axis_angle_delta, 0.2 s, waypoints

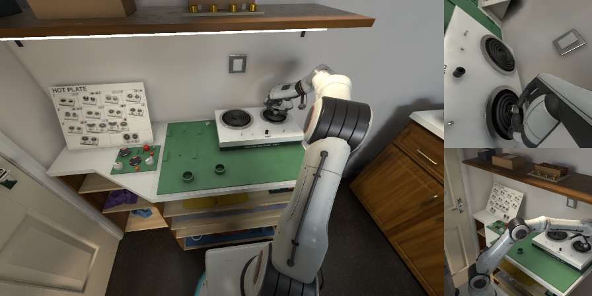R 770 -240 103, 29 -16 -94, 64 77 7, 9, tips 25 44 155, 25 84 158, 9 64 88, -14 61 80, -31 60 72. Base. Head -7 46. Camera 22 146 631, 69 -8 -72, -12 -99 0

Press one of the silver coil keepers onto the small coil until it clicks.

position: 0.0 0.0 -0.3; gripper: 0.0; thumb: 0.2 1.6 -0.7; index: 0.3 -1.6 -0.9; middle: 0.0 0.0 0.1; ring: 0.0 0.0 0.0; little: 0.1 -0.1 0.0
base: 0.0 0.0 0.0
head: -0.3 0.0
